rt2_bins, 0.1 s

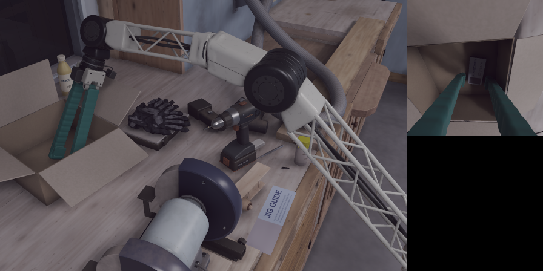R 1152 238 47, 17 43 -89, -93 36 0, 74. Camera 303 872 822, 40 -71 -57, -87 -49 0

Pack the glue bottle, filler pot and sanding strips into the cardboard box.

0 127 121 142 128 128 128 155
